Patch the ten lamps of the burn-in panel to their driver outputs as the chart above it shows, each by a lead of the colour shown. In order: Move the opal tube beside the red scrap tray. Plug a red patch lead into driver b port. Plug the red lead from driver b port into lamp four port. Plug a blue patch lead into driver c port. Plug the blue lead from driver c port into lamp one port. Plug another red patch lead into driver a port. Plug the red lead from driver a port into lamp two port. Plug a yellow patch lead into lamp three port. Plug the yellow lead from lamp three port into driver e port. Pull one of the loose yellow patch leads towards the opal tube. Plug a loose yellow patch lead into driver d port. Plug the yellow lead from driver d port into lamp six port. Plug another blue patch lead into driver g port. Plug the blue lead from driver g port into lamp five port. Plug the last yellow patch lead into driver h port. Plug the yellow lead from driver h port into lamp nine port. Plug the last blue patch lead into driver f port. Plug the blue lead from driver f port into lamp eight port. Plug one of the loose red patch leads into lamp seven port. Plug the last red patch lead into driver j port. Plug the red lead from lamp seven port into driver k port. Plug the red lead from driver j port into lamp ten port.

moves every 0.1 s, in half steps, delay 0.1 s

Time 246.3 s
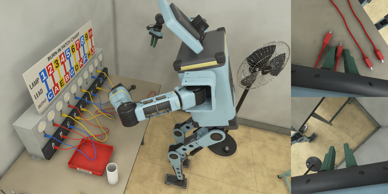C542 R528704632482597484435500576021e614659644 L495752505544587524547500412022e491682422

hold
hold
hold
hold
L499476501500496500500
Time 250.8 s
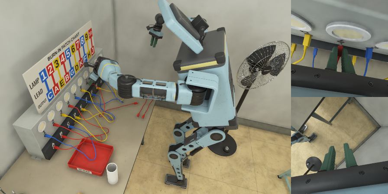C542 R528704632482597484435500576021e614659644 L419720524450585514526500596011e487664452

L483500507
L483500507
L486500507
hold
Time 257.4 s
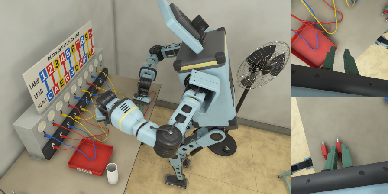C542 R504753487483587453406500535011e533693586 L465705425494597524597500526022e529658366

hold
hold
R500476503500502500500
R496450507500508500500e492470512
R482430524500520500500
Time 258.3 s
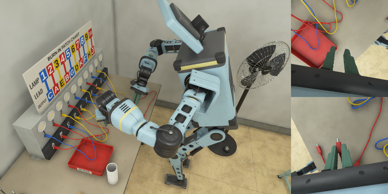C542 R496736499471587459418500558010e533685594 L465705425494597524597500526022e530658366

R446486583499546501500e518490537
R448490580500546500500e513490530
R448490580500548500500e511492523
R448490580500548500500
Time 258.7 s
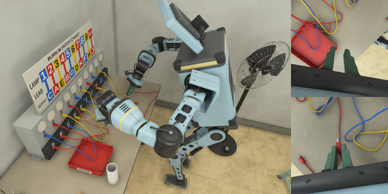C542 R484733516458586471444500583010e537682602 L465705425494597524597499526022e530658366

R448488580500548500500
R450492581500548500500
R448494580500546500500
R442502577501546501500
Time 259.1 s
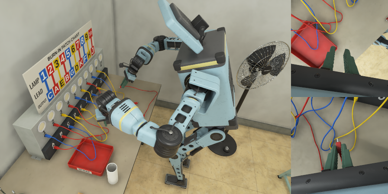C542 R472731534451586488477501597010e539682606 L465705425494597524597500526022e530658366

R436512572501546501500e492500488
R430528561500544500500e483504474
R428540551500540500500e479512460
R434546538501534501500e479518452
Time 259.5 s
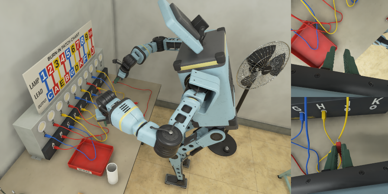C542 R457735549450587505511500599010e537682603 L465705425494597524596500526022e529658366

R442542526500526503500e479516452
R457538515500514500500
R471524509500504500500
R485512502
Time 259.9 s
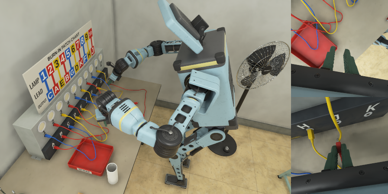C542 R446743554452586514527500596010e533686594 L465705425494597524597500526022e529658366

hold
hold
hold
R492498509500500497500
R484498518498498496500
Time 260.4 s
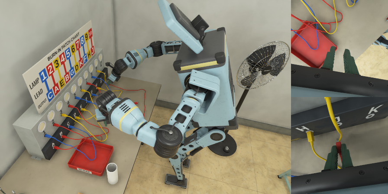C542 R444745554451586514527500596010e533686592 L465705425494597524597500526022e529658366

R480498517
R481498513500498497500
R481498507
R482498505
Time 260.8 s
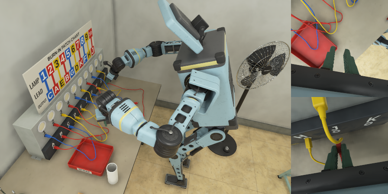C542 R441744558454588512526500597010e531685590 L465705425494597524596500526022e529658366

R485500505
R485500505
R485500505
R485498505
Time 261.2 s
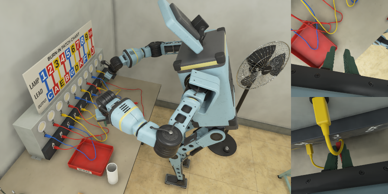C542 R437744559454588512526500597010e530685587 L465705425494597524596500526022e529658366

R485498505
R482498505
hold
L497502500
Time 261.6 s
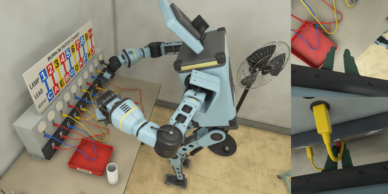C542 R435744559455589512526500597010e529684584 L465705425494597524597500526022e530658366

hold
hold
R506500500
R526500491
R547500477502500507500e520506544
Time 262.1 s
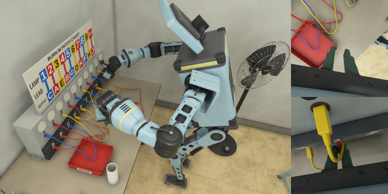C542 R435744559454588512526500597010e529684585 L465705425494597524596500526022e530658366

R553500467502502507500e518508537
R533502478500502506500e510506519
R511506491e503504505
R500500500
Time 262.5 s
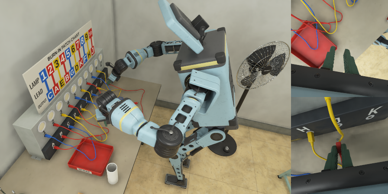C542 R445745554450586514527500596010e533686592 L465705425494597524596500526022e530658366

hold
hold
R514492496
R529482491501500499500
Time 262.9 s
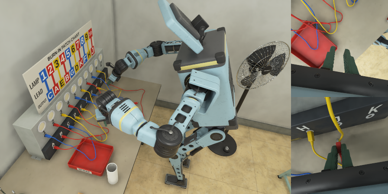C542 R445744554450586513527501596010e533686593 L465705425494597524596500526022e530658366

R544472486
R559466485
R565466490
R561474503500500497500
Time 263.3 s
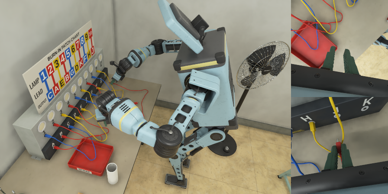C542 R454739552450586514527500596010e536685599 L465705425494597524597500526022e530658366

R546494533e527492545
R528512559500502497500e533496548
R506522569e529502539
R485526562e520504523
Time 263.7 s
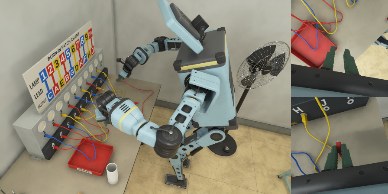C542 R464737558451586514527500596010e542684608 L465705425494597524597500526022e530658366

R460524542500500497500e498504496
R439520518e477502469
R433520491e464504450
R439514473500502500500e462506440
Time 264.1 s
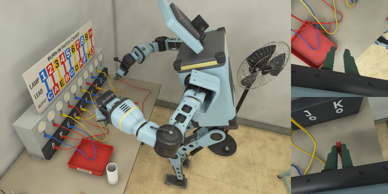C542 R458741567453587514528500596010e541685608 L465705425494597524596500526022e530658366

R456508456e464502441
R473502446500500500500
R483498453
R488498465
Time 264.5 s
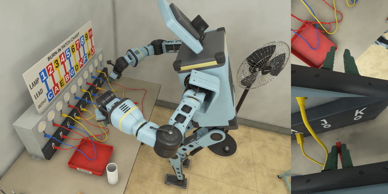C542 R446745559454587514528499596010e534685596 L465705425494597524596500526022e529658366

R492500482
hold
hold
hold
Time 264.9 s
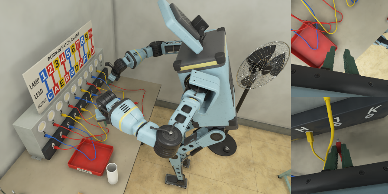C542 R444744554453587514528499596010e532686591 L465705425494597524597500526022e529658366

R493498507499498499500
R485498516499496499500
R480498517499496499500
R478500513
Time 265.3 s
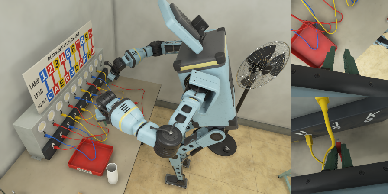C542 R442744557454588513526500596010e532685591 L465705425494597524597500526022e530658366

R482498508
R483498507
R485500505
R486500504
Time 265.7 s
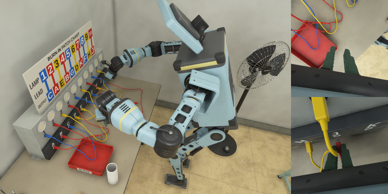C542 R439744558454588512526500597010e531685589 L465705425494597524596500526022e529658366

R485500505
R485500505
R485498505
R485498505
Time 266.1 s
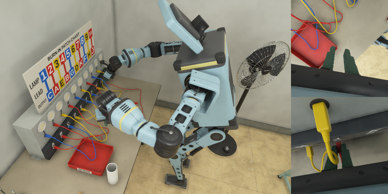C542 R436744559455589512526500597010e529684585 L465705425494597524597500526022e530658366

R485498505
hold
hold
hold
R499498501
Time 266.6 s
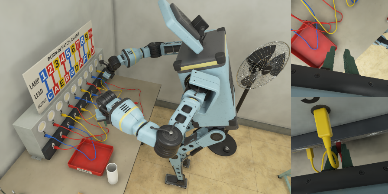C542 R435744559455589512526500597010e529684584 L465705425494597524597500526022e530658366

R506498500
hold
hold
hold
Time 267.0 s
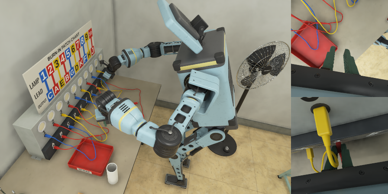C542 R435744559454588512526500597010e529684585 L464705425494597524596499526022e529658366

R503498500500500500500
hold
R503498500
hold
R500500500
hold
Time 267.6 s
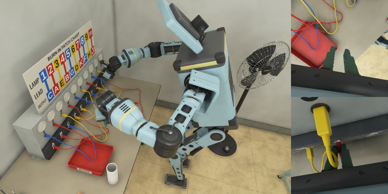C542 R435744559454588512525500597010e529684585 L465705425494597524596500526022e530658366

hold
hold
R500500500500500500515
R500500500500500500511
hold
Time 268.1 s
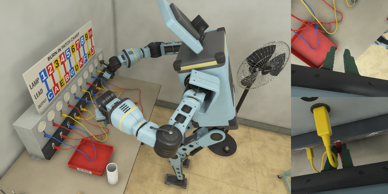C542 R435744559454588512526500597012e529684585 L465705425494597524597500526022e529658366

hold
R507496498
R525480493
R542464489501496499500
